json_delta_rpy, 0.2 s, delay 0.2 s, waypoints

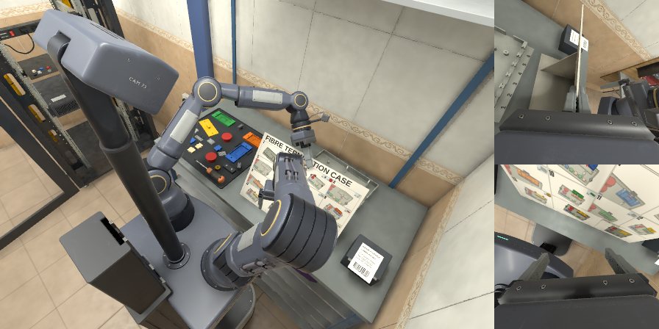R 291 -170 180, 0 0 -100, 50 -87 0, 110. L 479 -162 245, -36 -66 -66, -86 -3 50, 3. Base. Camera -109 -364 902, 50 42 -76, 67 -75 2

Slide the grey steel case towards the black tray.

{"right": {"position": {"x": 0.1, "y": 0.3, "z": 0.1}}, "left": {"position": {"x": 0.0, "y": 1.8, "z": 41.5}, "rotation": {"roll": 0.4, "pitch": 0.1, "yaw": -0.1}, "grip": 0.00}, "base": {"forward": 0.2, "left": -0.1, "turn_left": 0.0}}
